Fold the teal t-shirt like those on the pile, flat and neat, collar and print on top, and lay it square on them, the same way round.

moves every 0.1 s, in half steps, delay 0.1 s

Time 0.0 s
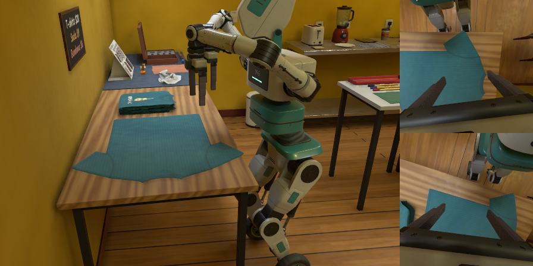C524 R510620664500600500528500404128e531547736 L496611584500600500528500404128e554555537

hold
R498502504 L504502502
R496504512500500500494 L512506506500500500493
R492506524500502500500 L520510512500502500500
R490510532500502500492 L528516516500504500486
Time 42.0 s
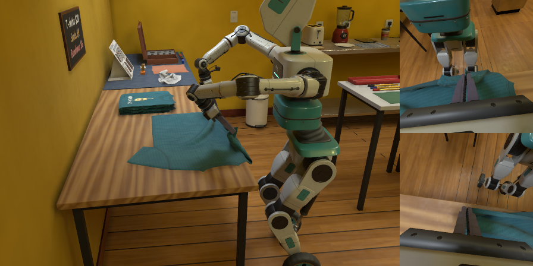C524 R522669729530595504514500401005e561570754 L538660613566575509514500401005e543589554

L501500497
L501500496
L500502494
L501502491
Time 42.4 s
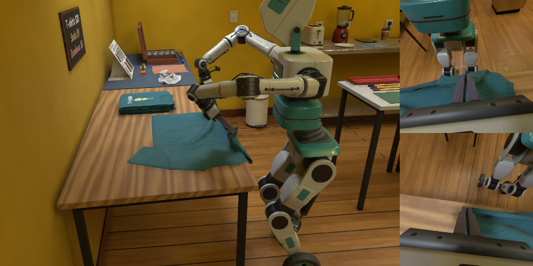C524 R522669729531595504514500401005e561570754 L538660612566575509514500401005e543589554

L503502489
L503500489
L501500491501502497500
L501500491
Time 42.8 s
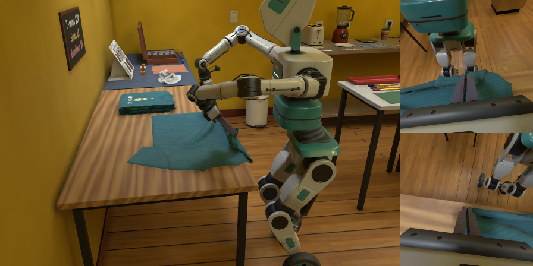C524 R522669728531595504514500401005e561570754 L538661610566575509514500401005e544589552

L503502489
L503502489
L503502489
L501500491
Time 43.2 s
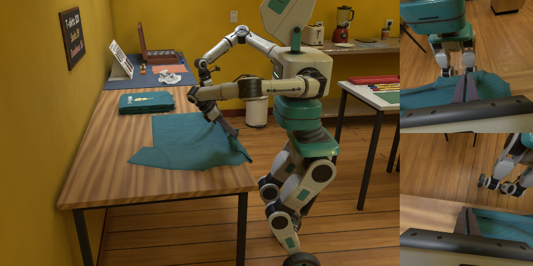C524 R522669728531595504514500401005e561570754 L539661608566574509513500401005e545589551

L502500493
L500500494
hold
hold
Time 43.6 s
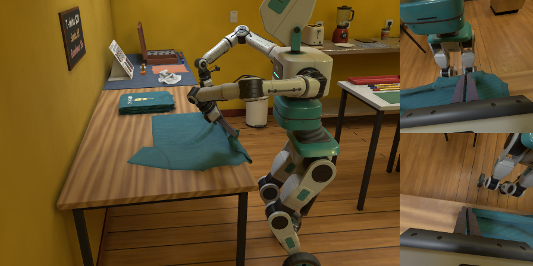C524 R522669728531595504514500401005e561570754 L539661607567574509513500401005e545589549

R501500502500500500509
hold
hold
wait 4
R501500496500500500490 L506500500
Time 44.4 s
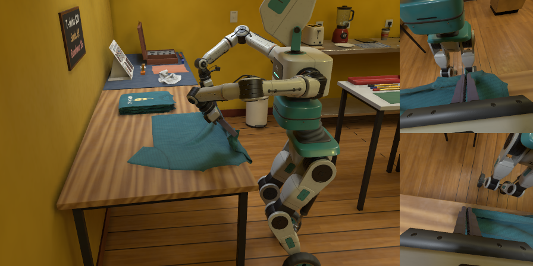C524 R522669729531595504514500401005e561570754 L539661606567574509513500401005e545590549

R503500491 L513500500499500503500
R506500486 L520500498499500504500
R509500482 L529502497499500504500
R514502479 L535502499498500507500
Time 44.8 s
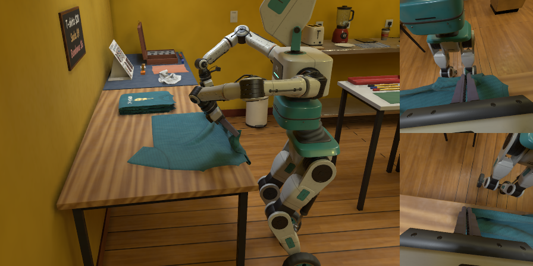C524 R522669727531595504513500401004e561570754 L542661606565575509513500401005e546589547

R518502476 L542502500498500507500
R520502477 L546504500498500507500e519486473
R521502479 L546506500499500509500e519482475
R521504481 L547506502499500509500
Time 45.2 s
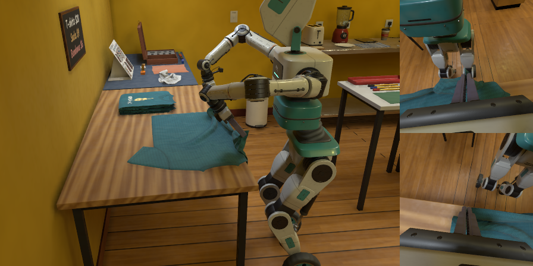C524 R526670722530595504514500401004e561569753 L550662606561579508513500401005e550587542

R522506483 L549506502500500506500
R523504487 L549508503500500506500
R524504490 L549508503499500509500
R525506492 L549510503499500509500
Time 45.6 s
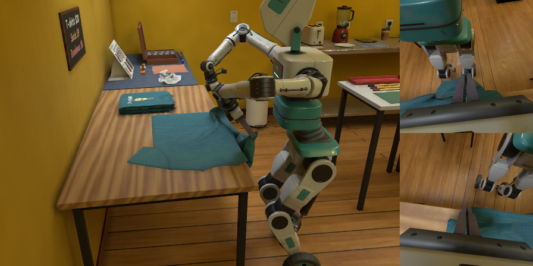C524 R530671718530595504514500401004e562568754 L560663606557582507513500401005e554585537

R527508494 L552512505499500509500e511490488
R530508495 L552514505499498509500e508490493
R534508496 L552516505498500507500e505494494
R535510499 L554518506500500506500e502498499
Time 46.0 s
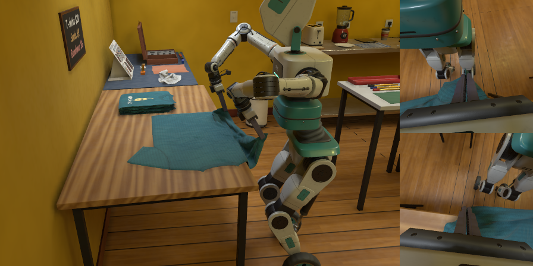C524 R537672717530595504514500401004e564567755 L572666608549587506514500401005e556583534

R536510501 L554520506499500509500
R532508503 L546516507499500509500
R528508504 L540514506500500506500
R520506504 L529512506
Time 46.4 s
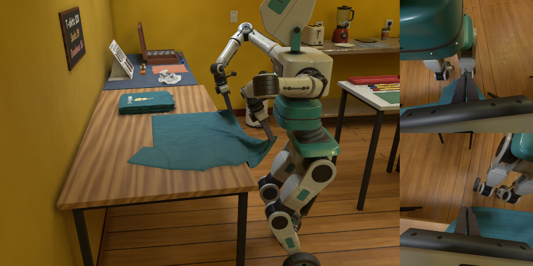C524 R544674717530595504514500401004e567567758 L583670609544590505513499401005e556582535

R513504502 L520508502501500502500
R506502500502500499500 L511504501
hold
R500500500
